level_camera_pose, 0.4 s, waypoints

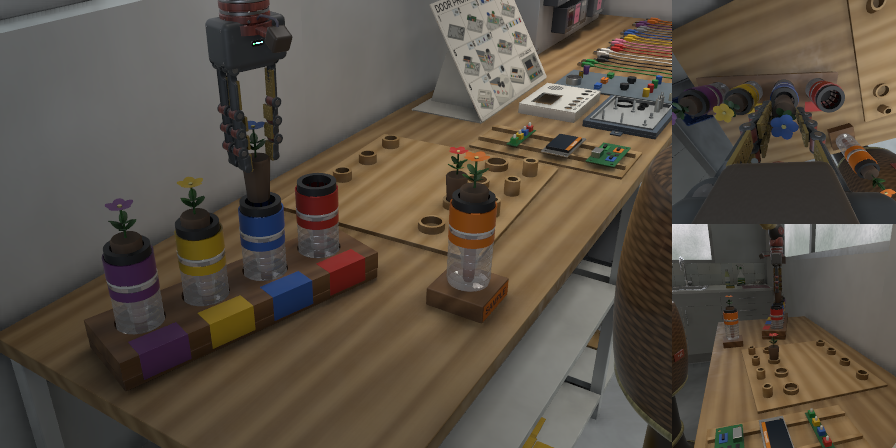R -120 374 927, 0 100 0, 79 0 62, 38. Base. Camera 614, -1 47 88, 100 3 0
R470593482500600500579500562038 B500500500

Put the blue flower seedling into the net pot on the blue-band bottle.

R471596482500600500579500562036
